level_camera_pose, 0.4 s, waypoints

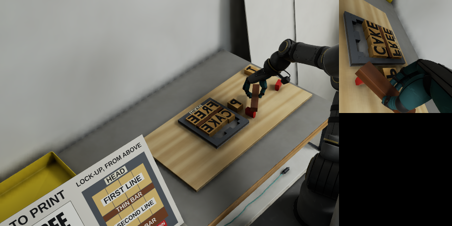R 218 1006 1180, 0 100 1, -98 0 20, 20, tips 13 23 104, 18 55 105, 4 55 105. Base. Camera 1082, -6 67 74, 100 9 0
R555752545500600501402500520020t500500500i500500500m500500500 B500500500

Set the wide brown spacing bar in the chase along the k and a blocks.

R543752534500600501427500431006t501514496i500490497m500494498
